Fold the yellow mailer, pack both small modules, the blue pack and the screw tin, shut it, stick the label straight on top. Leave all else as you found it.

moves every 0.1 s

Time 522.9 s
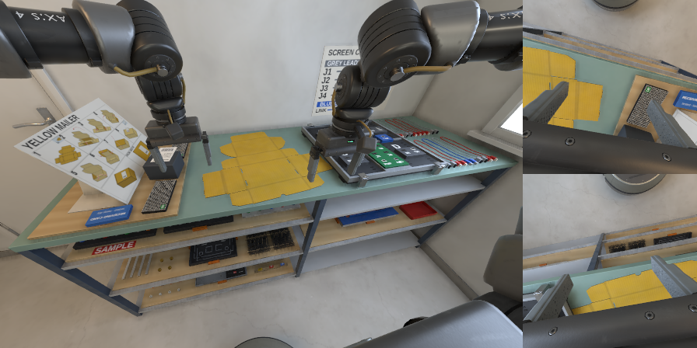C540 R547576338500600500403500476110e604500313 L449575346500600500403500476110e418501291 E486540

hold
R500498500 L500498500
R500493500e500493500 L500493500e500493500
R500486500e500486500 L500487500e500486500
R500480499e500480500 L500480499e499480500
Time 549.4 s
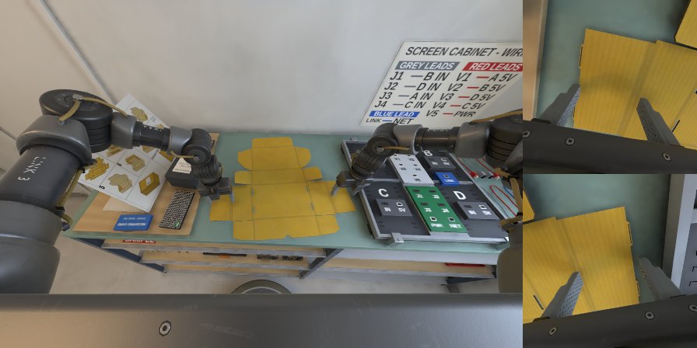C552 R587660346495600500600505508080e624554310 L460660337505600500600495507080e407555325 E500552

R503510500500500500500 L497511500
R500506500
hold
L500501500
hold
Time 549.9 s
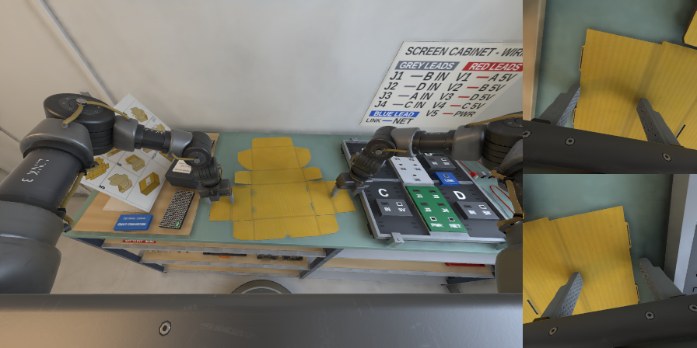C552 R587662346495600500600505508080e624555310 L459661337505600500600495507080e407557325 E500552

hold
R496501501 L500502500
R492502501 L500503501
R491502501 L502503501
R491501500 L505503501
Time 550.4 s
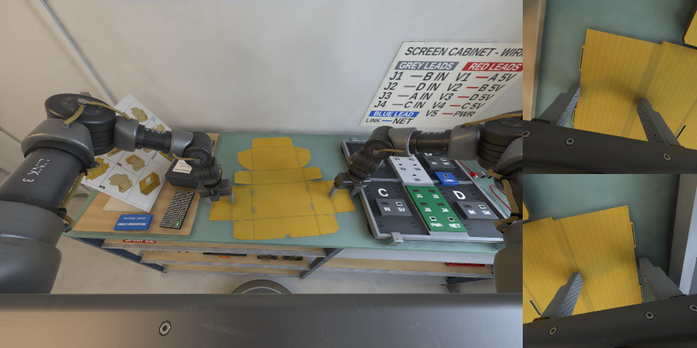C552 R585662347495600500600505508080e622556312 L459662337504600500600496507080e408557326 E500552

R494501500
R496500500 L504502501
R496497500 L503499501
R496493500 L503495501
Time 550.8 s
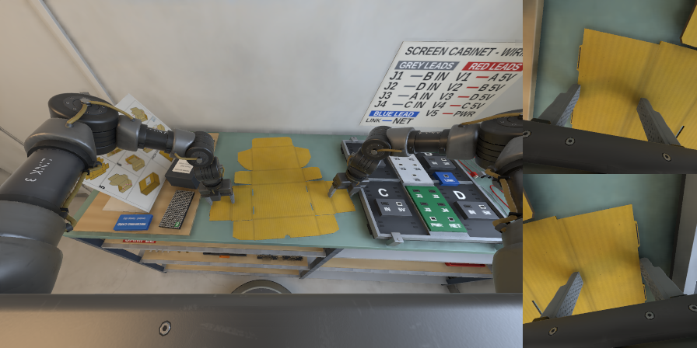C552 R584662347495600500600505508080e622556312 L460661337504600500600496508080e409557326 E500552

R497487500 L503489500
R497484499 L503484499
R496482499 L505481500
R495483499 L506482500
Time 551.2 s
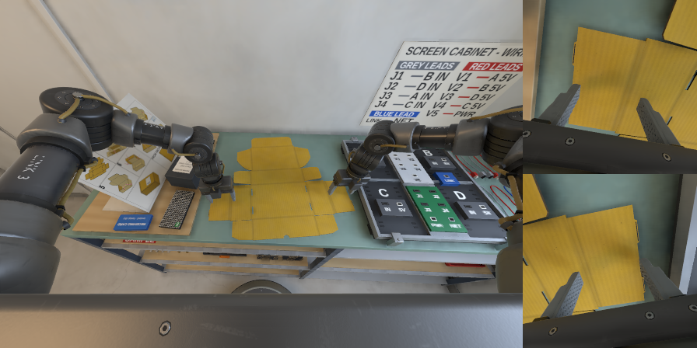C552 R583656347495600500600505508080e623552311 L462656337505600500600495507080e408554326 E500552

R496489500 L505489500
hold
hold
hold
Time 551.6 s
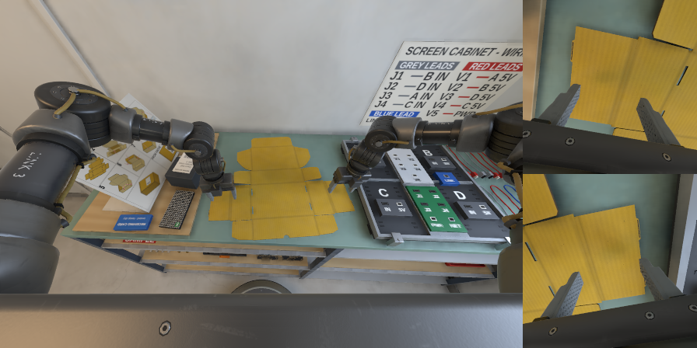C552 R582654347495600500600505508080e623551311 L463653337505600500600495507080e409552326 E500552

hold
R505508499 L494507499
R509515499 L489515499e494507498
R511517500500501500500 L487517499
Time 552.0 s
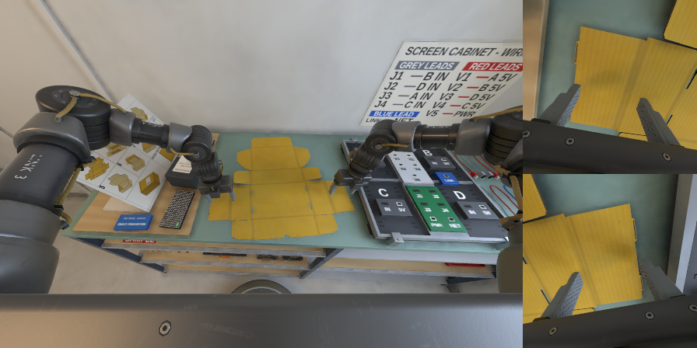C552 R584657346495600500600505508080e623553311 L460657337505600500600495507080e408553326 E500552

R509513501 L490513500
R507511500 L494511499
R503510500500500500500 L498510499
L500507500
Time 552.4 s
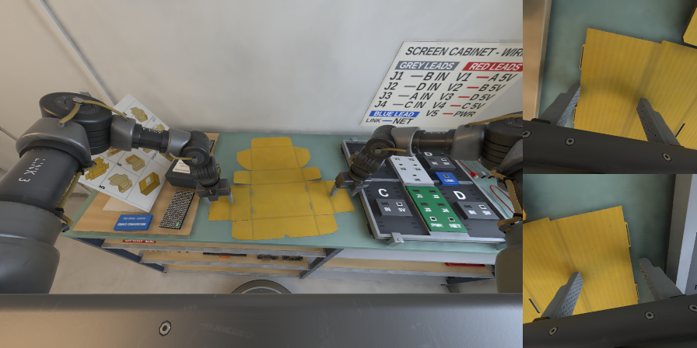C552 R586662347495600499600505507080e624556311 L458661337505600500600495507080e406556325 E500552

hold
R500500500 L500501500
hold
L500501500500500499500
hold
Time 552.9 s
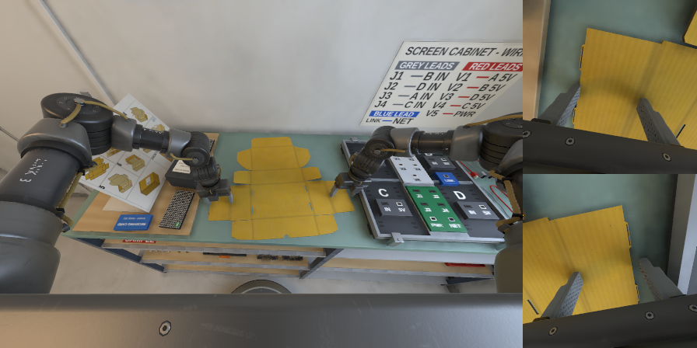C552 R586662346495600500600505507080e624556311 L458661337505600500600495507080e406557325 E500552

hold
R496501501 L500502501
R492502501 L500503501
R490501501 L502503502
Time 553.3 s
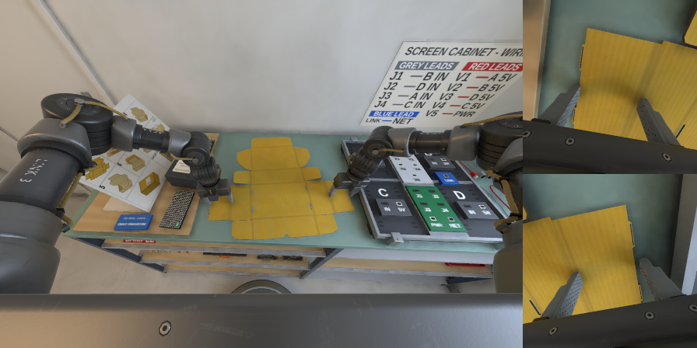C552 R585662347495600500600505507080e623556312 L458662337505600500600495508080e406557325 E500552

R491501501 L504503502
R494501501 L505503502
R496500501 L504502501
R496497501 L503499501
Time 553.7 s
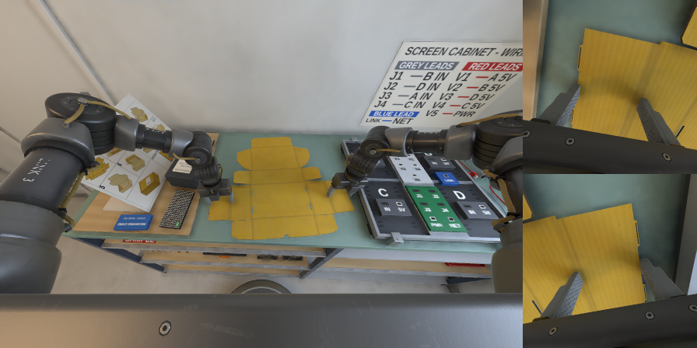C552 R584662347496600500600504507081e621557312 L459662338504600500600496508080e408557326 E500552

R496492501 L503495501
R496487500 L503489500
R497484499e502488499 L503484499
R495483498e500487501 L505481500
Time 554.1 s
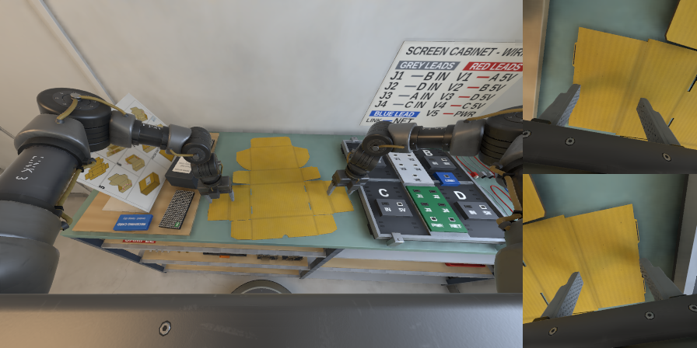C552 R582658346495600500600505507080e622554312 L460658337505600500600495507080e407554325 E500552

R495483499e499487501 L506483500e501492501
R495488500 L505488501e503490501
hold
hold
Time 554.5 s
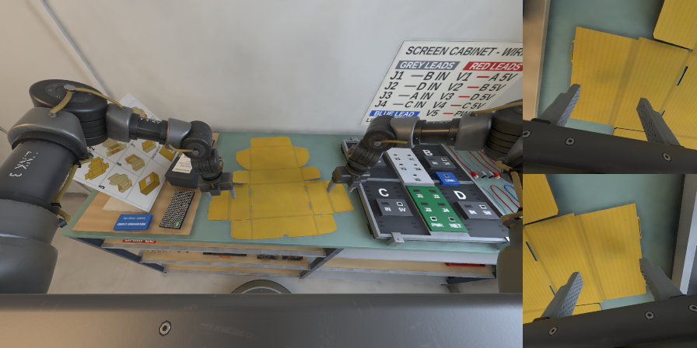C552 R581653346495600500600505507080e622550312 L462653338505600500600495507080e408551326 E500552

hold
R506508500 L494508499
R511515500 L489515499
R513518500 L487517498
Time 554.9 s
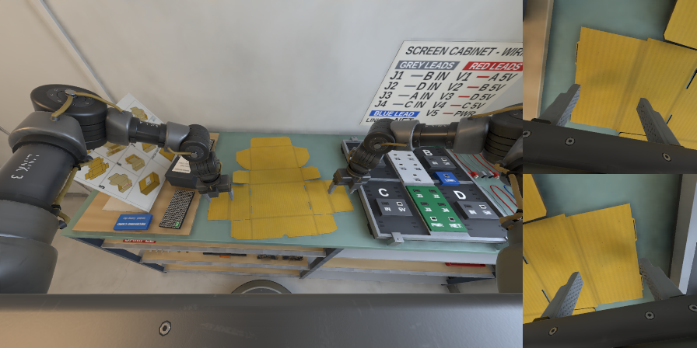C552 R583657347495600499600505507080e622552312 L459657338505600500600495507080e407553325 E500552

R510514501 L491513500
R506512500 L494512500
R503510500 L497511499
L499507499
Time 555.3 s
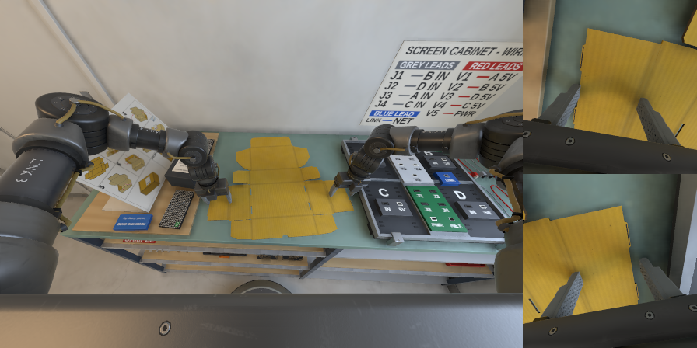C552 R585661347495600499600505507080e623555311 L457661337505600500600495507080e405556324 E500552

R500503500 L500502500501500500500
hold
hold
R500499500
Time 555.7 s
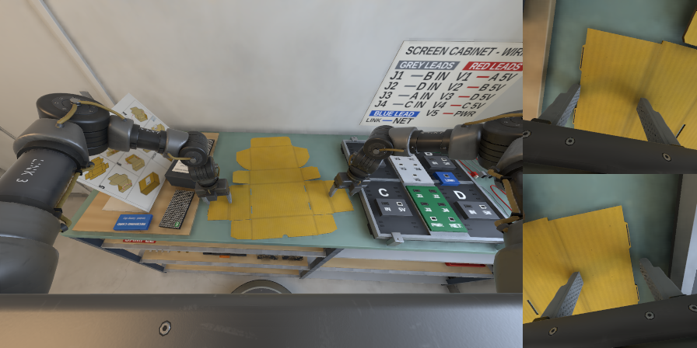C552 R585662347495600499600505507080e623556311 L457661337505600501600495507080e405557325 E500552

R497487503 L502488503
R492464508 L506466509
R480457520 L515458523
R466470533 L526472538e531479509
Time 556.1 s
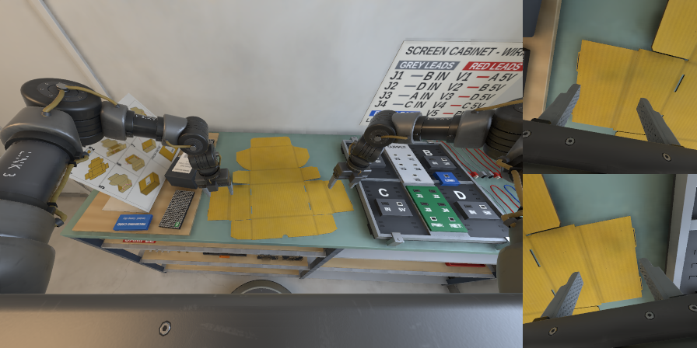C552 R580650352495600500600505507080e622550313 L461650343505600501600494507080e406550326 E500552

R455488545 L535490552
R451497552 L538499559
R455505547 L534507552
R466515533 L525516536
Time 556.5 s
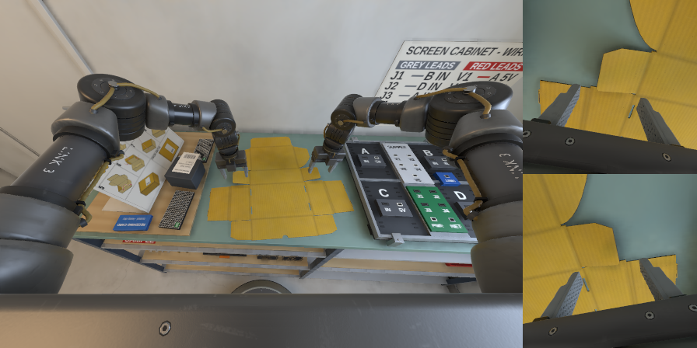C552 R562650369494600499600506507080e599550323 L475650363505600500600495507080e427550328 E500552

R481521517 L514523518
R492523506 L507524507
R499518501 L502518502
R500511500 L500510500
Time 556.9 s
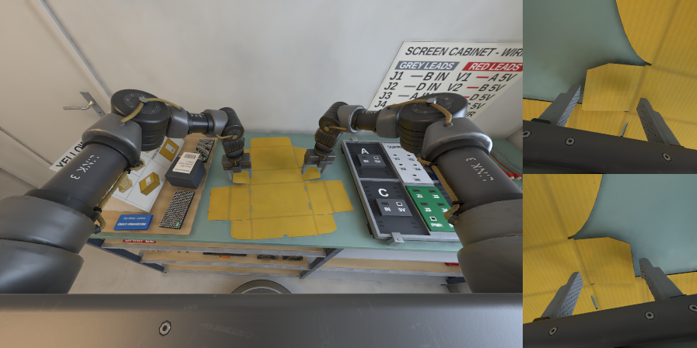C552 R559658373495600499600505507080e590557327 L477658367505600500600495507080e435558330 E500552

L500503500
hold
hold
hold
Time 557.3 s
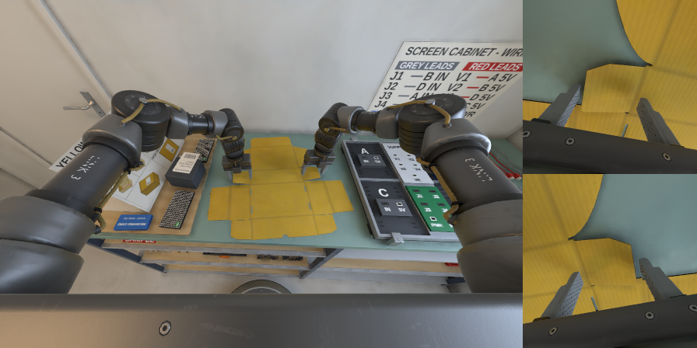C552 R559658373495600499600505507080e590558327 L477659367505600501600495507080e435558330 E500552

hold
R499501500 L502501501
R496502500 L504502501
R494503500 L506502500
